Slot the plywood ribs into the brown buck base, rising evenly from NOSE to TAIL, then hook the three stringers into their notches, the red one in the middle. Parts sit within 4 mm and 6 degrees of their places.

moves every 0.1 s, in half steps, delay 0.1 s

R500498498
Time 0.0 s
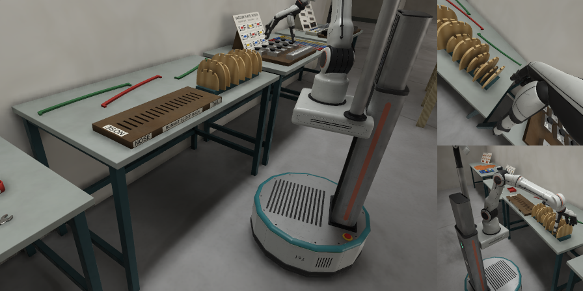C530 R598588722499600500406500535136t521485675i530648677m506649678r482650673l460647646e632500615

hold
Ri501500500m501500500r500485502l500497502
Ri503500500m502500500r501441491l502469509
Rm503500500r502416458l509424494
Ri503501500r503429424l511413454
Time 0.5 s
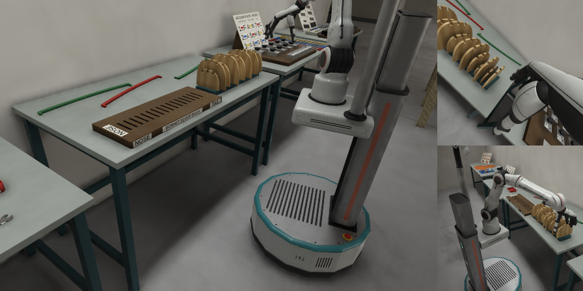C530 R598588722499600499406500535136t521485675i532648677m508649678r483589661l464610655e632500615

Rr501467433l506445432
Rr501494465l502484452
Rr501500492l499503479
Ri500499500r501501498l501501494
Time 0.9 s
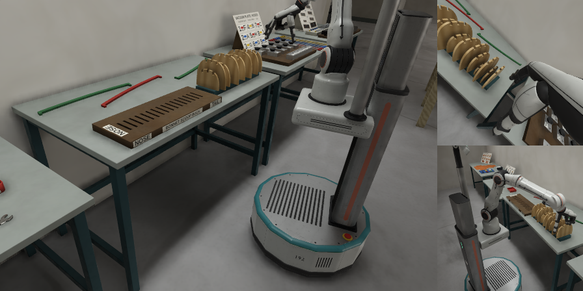C530 R598588722499600500406500535136t521484675i534648677m509649678r485557596l469554590e632500615

R494498492t500506502i500494501m500494500l501501495
R485498487t500511502i500489501m500488500
R483498487t500511501i500493499m500488500
Rt500511500i500496498m500488500
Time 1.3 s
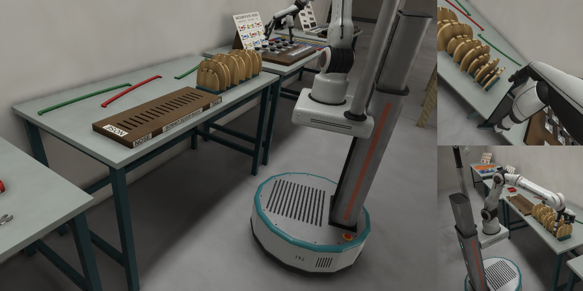C530 R595588720499600499406500535121t522494677i534635679m509638678r486557594l470555585e631499613

Rt500509499i500494498m500488500
Rt500511500i500489500m500488500
Rt500512500i500488500m500488500
Rt500512500i500487500m500488500
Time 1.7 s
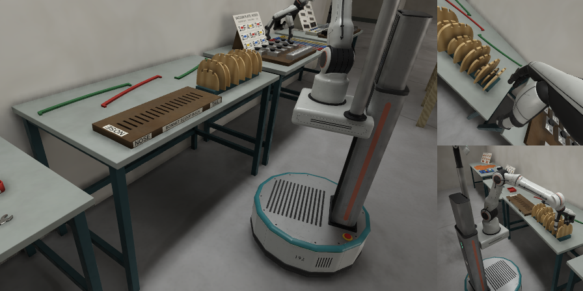C530 R595588720499600499406500535100t522505677i534627678m509626678r486557594l470555585e631499613

Rt500510500i500488500m500488500
R500498496t500510500i500488500m500488500
Rt500510500i500488500m500488500
Rt500510500i500488500m500488500
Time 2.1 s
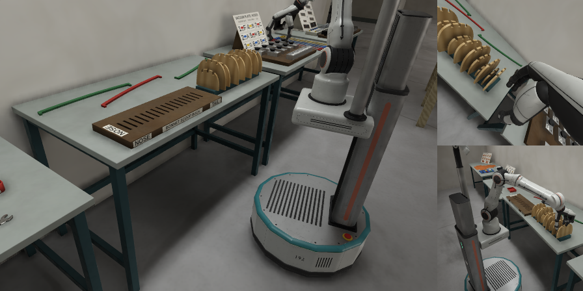C530 R595588720499600499406500535071t522519677i533611678m509610678r486557594l470555585e631499613

Rt500509500i500488500m500488500
Rt500510500i500488500m500488500
Rt500510500i500488500m500488500
Rt500510500i500489500m500494500
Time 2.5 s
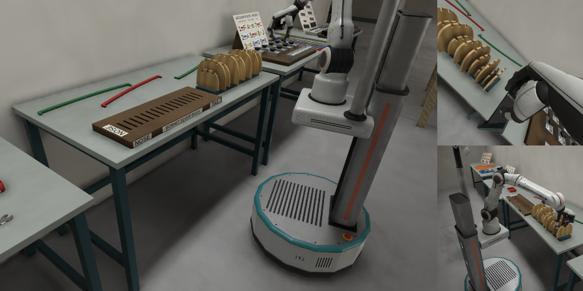C530 R595588720499600499406500535043t522531677i534596678m509595678r486557594l470555585e631499613

Rt500511500i500495500m500495500
Rt500511500i500496500m500496500
R500492498t500508498i499495499m500493498r500500498l500500499
R500478498t500501500i500498500m500498500r500499500l501500500e500482500
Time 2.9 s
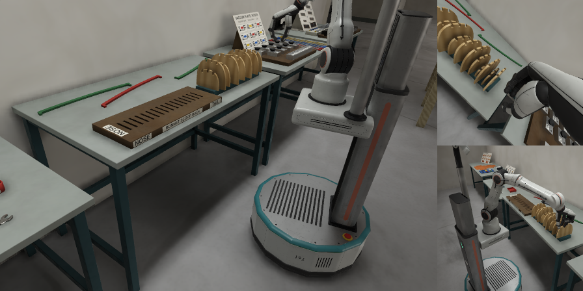C530 R595588720499600499406500535022t522544677i534587678m509587678r486557594l470555585e631499613

R500462498t500503499i500498499m500499499e500464500
R500452498t501513497i499495498m500495498r500500498l501501498e500456498
R500450498t500501500i500501500m500501500r500501500l500501500e500458498
R500452498t500503499i500499500m500499500r500501499l500500499e500458498
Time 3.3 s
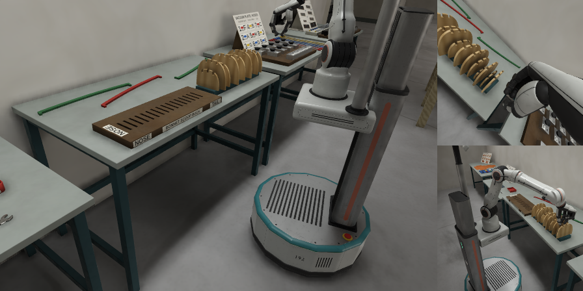C530 R595578720499600500406500535008t522553674i533582677m509582676r486557592l470556583e631491613

R500462496t499493502i501504502m500504502r500500501l500499501e500460500
R500478496e500468502
R500494498
Ri500501500
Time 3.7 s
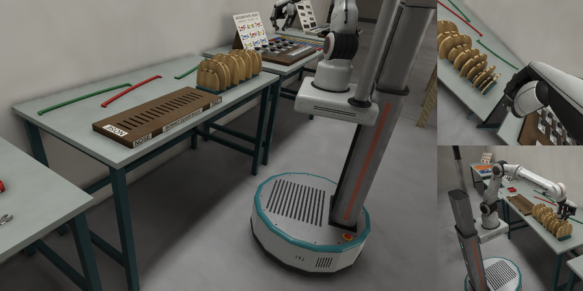C530 R595573720499600499406500535017t521547676i533586678m509586678r486557593l470555584e631485613

hold
hold
R500496498
B504498500
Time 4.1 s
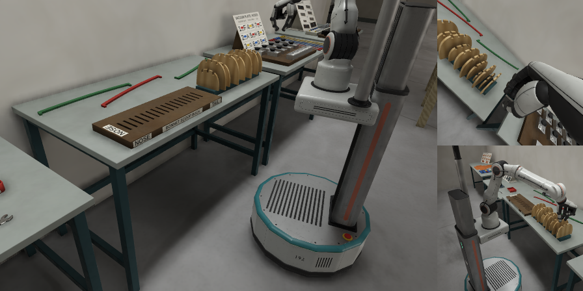C530 R595573720499600499406500535019t521546676i533586678m509586678r486557593l470555584e631484613

B514491500
B526483500
B534478500
B534479500
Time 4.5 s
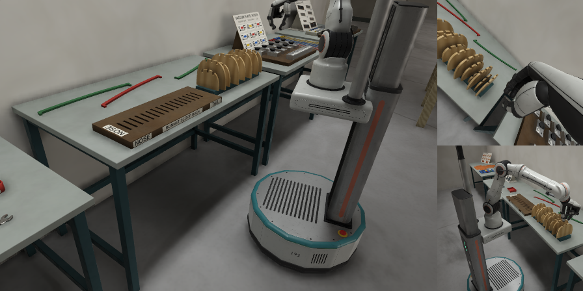C530 R588573729499600500406499535019t521546676i533586678m509586678r486557593l470555584e624484622

B525484500
B512492500
hold
hold
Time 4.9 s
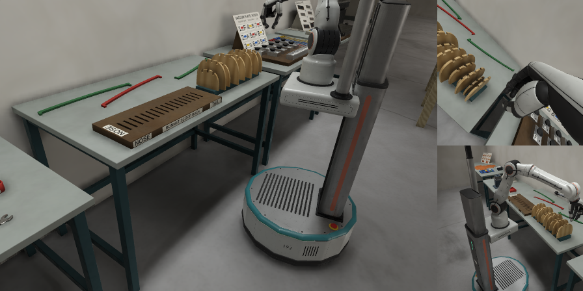C530 R583573736500600499406500535019t521546676i533587678m509586678r486557593l470555584e620484629

hold
hold
hold
hold
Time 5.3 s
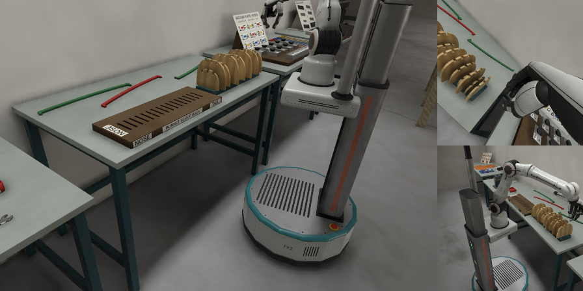C530 R583573736499600499406500535019t521546676i533587678m509586678r486557593l470555584e620484629

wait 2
R502500498500500498500
R506504496500500496500
R508506496502500494500
R512508495502500492500
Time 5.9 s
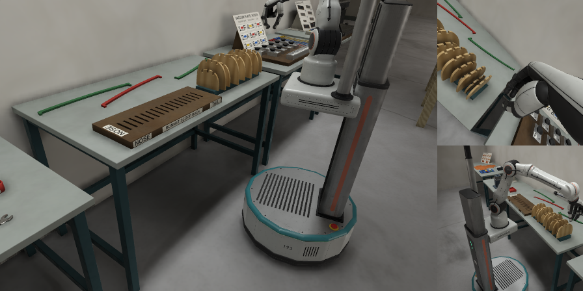C530 R585574736502600500406502535019t521546676i533587678m509586678r486557593l470555584e620484628

R514508493501498490500
R518510493501498488500
R522512493503498486500
R526514493503498484500
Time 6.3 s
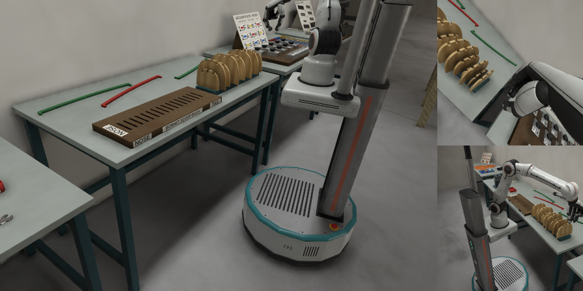C530 R588576735510600501407509534019t521546676i533587678m509586678r486557593l470555584e619484628

R528514492503498482500
R530514494505498480500
R534512496507496478500
R538512496507496476500
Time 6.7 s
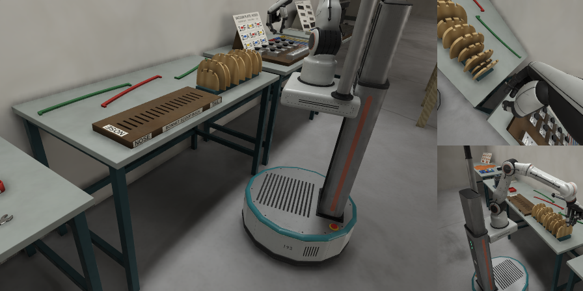C530 R597580734526597505408523533019t521546676i533587678m509586678r486557593l470555584e619483625

R542510498507496474500
R542506498509494473500
R542504500510492471500
R542500502510492471500
